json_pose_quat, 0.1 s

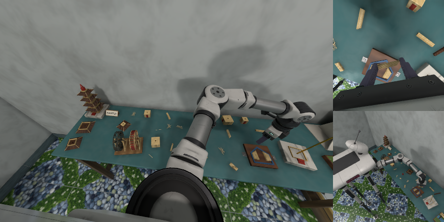R 614 -475 85, 1 0 -100, 65 -76 1, 60. Base. Camera 248 10 638, 67 9 -74, 13 -99 0
{"arm": {"position": [0.614, -0.475, 0.085], "rotation": [0.000, 0.937, 0.349, 0.007], "gripper": 0.060}, "base": [0.000, 0.000, 0.000]}

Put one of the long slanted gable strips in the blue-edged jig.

{"arm": {"position": [0.587, -0.478, 0.084], "rotation": [-0.001, 0.859, 0.512, 0.007], "gripper": 0.057}}
